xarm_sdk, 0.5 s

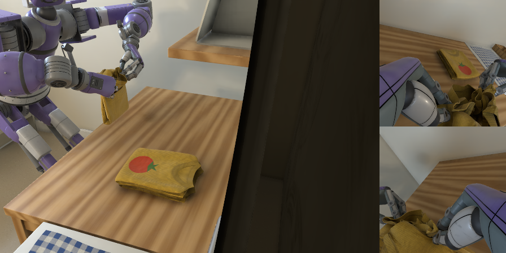R 465 -139 186, -43 72 -54, 90 41 -17, 0, tips 17 40 125, 22 51 126, 8 51 126, -13 48 122. L 441 -9 186, -17 -82 -54, -98 9 18, 0, tips 12 -37 124, 22 -49 125, 5 -53 127, -12 -48 122. Base. Camera 1091 -941 592, -32 81 -49, 92 39 3
right.set_servo_cartesian([465.2, -139.2, 185.9, -162.3, -55.2, 100.0])
right.set_gripper_position(0)
right.move_thumb(16.6, 40.2, 125.0)
right.move_index(21.6, 51.2, 125.9)
right.move_middle(8.2, 51.1, 126.0)
right.move_ring(-12.6, 47.7, 122.1)
left.set_servo_cartesian([441.2, -9.0, 186.1, 162.2, -55.1, -80.3])
left.set_gripper_position(0)
left.move_thumb(11.6, -36.7, 123.7)
left.move_index(21.5, -49.4, 125.4)
left.move_middle(4.8, -53.1, 126.6)
left.move_ring(-12.5, -47.9, 121.9)
base.move(0.0, 0.0, 0.0)

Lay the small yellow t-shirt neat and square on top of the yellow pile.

right.set_servo_cartesian([466.4, -147.1, 187.0, -158.2, -55.2, 90.6])
right.move_thumb(19.9, 79.5, 103.2)
right.move_index(18.4, 27.2, 114.1)
right.move_middle(5.3, 38.9, 119.2)
right.move_ring(-12.5, 47.3, 121.9)
left.set_servo_cartesian([439.8, -1.5, 186.3, 158.3, -55.3, -71.3])
left.set_gripper_position(2)
left.move_thumb(20.3, -73.5, 104.4)
left.move_index(17.9, -25.9, 113.5)
left.move_middle(5.0, -39.9, 119.0)
left.move_ring(-12.3, -47.6, 121.4)
base.move(0.2, 0.0, 0.0)
